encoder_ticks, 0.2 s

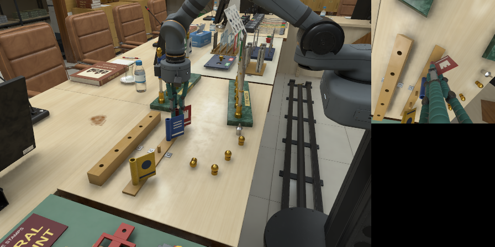R joints -19 11 49 91 -12 46 16, 620 105 77, 0 0 -100, -35 -94 0, 17. Torso joints 771. Base. Camera 295 873 535, 30 -80 -52, -94 -35 0
1835,2173,2608,3088,1907,2572,2234,17,771,0,0,2048

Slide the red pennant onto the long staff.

1838,2169,2574,3088,1896,2611,2223,14,771,0,0,2048
